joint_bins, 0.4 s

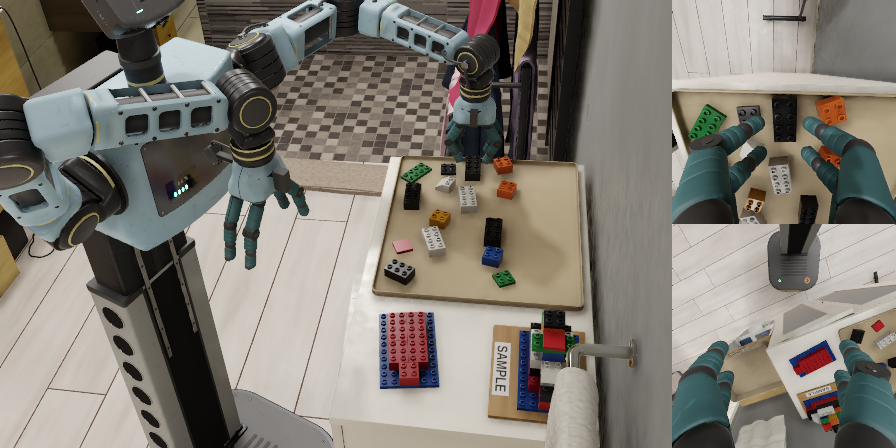R joints 157 29 -124 117 -36 76 153, 338 -84 285, 0 0 -100, 0 100 0, 112, tips 19 -66 131, 19 66 131, -19 66 131, -19 -66 131. L joints 110 95 -117 99 -92 83 28, 382 512 60, 0 -2 -100, 92 40 -1, 39, tips 19 27 131, 19 -28 131, -19 -27 131, -19 27 131. Torso joints 796. Base. Camera 984 -759 1062, -47 61 -64, 83 55 -8

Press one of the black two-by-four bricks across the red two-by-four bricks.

128 128 128 128 128 128 128 255 128 128 128 128 128 128 128 128 128 128 128 128 125 127 127 127 128 125 127 88 128 128 128 128 128 128 128 128 128 128 128 128 128 128 128 128
